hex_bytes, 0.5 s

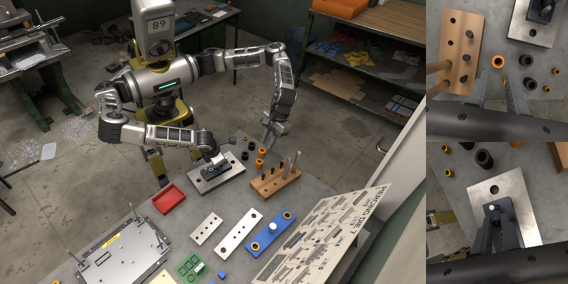R 6 851 702, 27 90 33, 47 18 -86, 15. L 189 793 736, -22 97 -14, -55 0 84, 27. Base. Camera 935, -2 73 69, 100 3 0

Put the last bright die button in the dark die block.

7DC82282B7BB7C37EEF06800800800800800800C14800800800
